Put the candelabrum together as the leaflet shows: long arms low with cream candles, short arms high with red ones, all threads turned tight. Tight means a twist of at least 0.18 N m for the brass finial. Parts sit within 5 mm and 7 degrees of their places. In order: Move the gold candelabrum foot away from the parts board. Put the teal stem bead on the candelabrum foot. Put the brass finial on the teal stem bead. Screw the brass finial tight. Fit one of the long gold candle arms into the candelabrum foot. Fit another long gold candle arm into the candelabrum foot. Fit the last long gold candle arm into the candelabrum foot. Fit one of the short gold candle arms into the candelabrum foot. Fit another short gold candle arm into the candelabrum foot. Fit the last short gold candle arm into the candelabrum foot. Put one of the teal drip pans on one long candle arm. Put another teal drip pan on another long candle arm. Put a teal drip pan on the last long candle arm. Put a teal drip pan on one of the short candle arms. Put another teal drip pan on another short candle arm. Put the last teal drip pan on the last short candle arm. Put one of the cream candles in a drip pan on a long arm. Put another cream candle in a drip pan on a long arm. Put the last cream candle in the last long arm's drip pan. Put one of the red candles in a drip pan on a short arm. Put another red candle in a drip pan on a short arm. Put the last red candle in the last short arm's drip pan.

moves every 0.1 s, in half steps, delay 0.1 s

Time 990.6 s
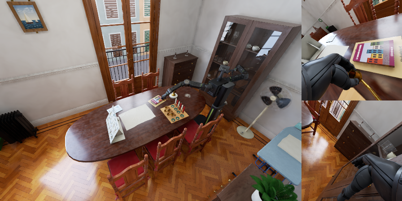C542 R881794779500600500448500585080t513490603i518589604m503590605r489590602l476588586e879751688 L561843652510599504599490497018t512477604i520447606m505446605r492464547l482465543e648773670

L531448639500518502500
L532448637500518504500
L532448637500518504500
L534450637500516504500e550478560
L532452635502516502500
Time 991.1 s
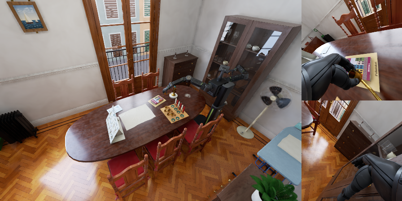C542 R881795779500600500448500585080t513490603i518589604m503590605r489590602l476588586e879751688 L568833682508600503598493484018t512477604i520447606m505446605r492464547l482465543e659767685

L530460629502516502500
L525480605502514502500
L516510567
L509524532
hold
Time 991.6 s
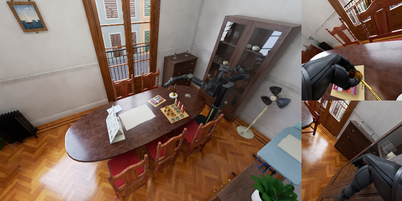C542 R881795779500600500448500585080t513490603i518589604m503590605r489590602l476588586e879751688 L573828704506600503597495475018t512477604i520447606m505446605r492464547l482465543e665768692

L500510502500502500500
L500502498
hold
hold
hold
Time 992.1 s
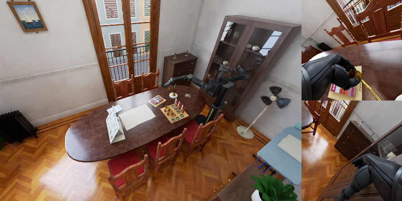C542 R881795779500600500448500585080t513490603i518589604m503590605r489590602l476588586e879751688 L573830705506600502596495474018t512477604i520447606m505446605r492464547l482465543e665769692

hold
hold
L500498496
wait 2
L516500505502502502500
L532502511504504502500
L542504513e533474523
L542506509502502502500
L528504503
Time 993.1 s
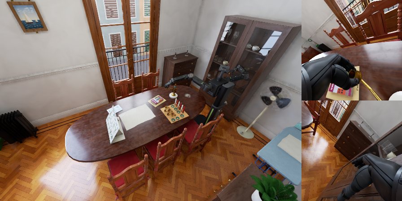C542 R881795779500600500448500585080t513490603i518589604m503590605r489590602l476588586e879751688 L579831707504600504596497473018t512477604i520447606m505446605r492464547l482465543e669765696

hold
hold
L500500498
hold
hold
L500500498
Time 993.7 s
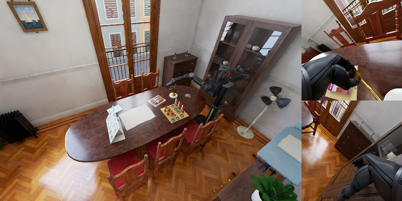C542 R881795779500600500448500585080t513490603i518589604m503590605r489590602l476588586e879751688 L581832708504600504596497472018t512477604i520447606m505446605r492464547l482465543e671764697

L502502498
L500508498
L500512498502500500500
L500514498502500504500
L502512498500500506500
L504508498500500506500
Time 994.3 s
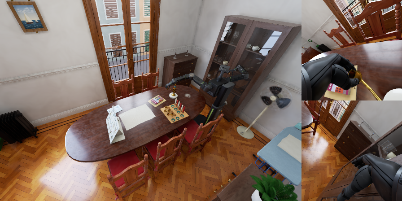C542 R881795779500600500448500585080t513490603i518589604m503590605r489590602l476588586e879751688 L581834708503600505596498472018t512477604i520447606m505446605r492464547l482465543e671765697

hold
hold
hold
hold
L500504498500500508500
L502510498500500514500
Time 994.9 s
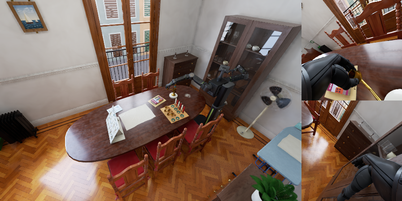C542 R881795779500600500448500585080t513490603i518589604m503590605r489590602l476588586e879751688 L581835708501600504596501472018t512477604i520447606m505446605r492464547l482465543e672765698

L504514498500500514500
L502516498500500510500
L498516498500500500500
L494514498500500492500e480504487
L494508496500500490500i498516494e482502487
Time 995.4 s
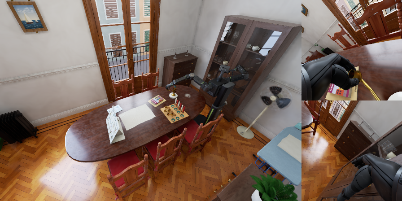C542 R881795779500600500448500585080t513490603i518589604m503590605r489590602l476588586e879751688 L581838708494600504596506472017t512476604i520447606m505446605r492464547l482465543e673767698

hold
hold
hold
hold
hold
L500500498t501488497i498508497m500505498
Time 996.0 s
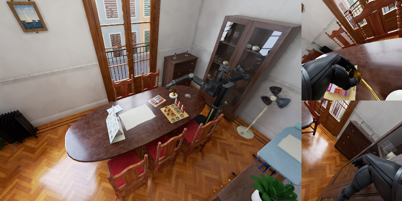C542 R881795779500600500448500585080t513490603i518589604m503590605r489590602l476588586e879751688 L581838708498600504596503472019t512477604i521446606m505445606r492464547l482465543e671767698

Lt500499500i500501500m500501500
Lt500501500i500499500m500499500
Lt500501500i500499500m500499500
Lt500502500i500498500m500498500
Lt500503500i500498500m500498500
Lt501508500i499490499m500492499r500500501l500502502
Lm500490499r500502505l500501502
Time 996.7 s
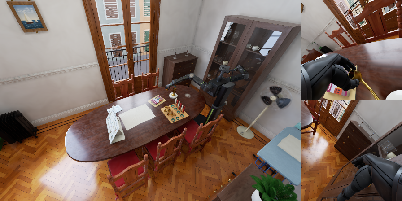C542 R881795779500600500448500585080t513490603i518589604m503590605r489590602l476588586e879751688 L581838708498600504596503472028t512481604i521441606m505440606r492464547l482465543e671767698

Li499494499m501494499l500502505
Lm501499500r500501503l500500503
Lr500500502l500500502
Lr500500502l500500501
L500486496l500500501
L500462496r500500502l500500501
